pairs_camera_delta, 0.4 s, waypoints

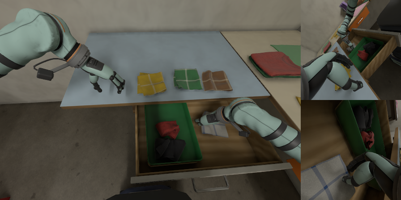R 259 103 587, 24 20 95, -96 20 20, 22, tips 12 22 104, 18 57 105, 3 57 105. L -135 -33 406, -3 57 82, -100 -2 -2, 51, tips 13 -8 104, 17 -71 105, 4 -71 105. Base. Head -5 38. Camera 566, 2 -57 -82

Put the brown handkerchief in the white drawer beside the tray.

R: position x=-11 y=-3 z=-5 rotation rx=-0.3 ry=-9.1 rz=+6.4 grip=+5 thumb thumb_x=+0 thumb_y=-3 thumb_z=+0 index index_x=+0 index_y=+3 index_z=+0 middle middle_x=+0 middle_y=+2 middle_z=+0 | L: position x=+0 y=+0 z=+0 grip=+1 thumb thumb_x=+0 thumb_y=+1 thumb_z=+0 index index_x=+0 index_y=+0 index_z=+0 middle middle_x=+0 middle_y=+0 middle_z=+0 | base forward=+0 left=+0 turn_left=+0.0
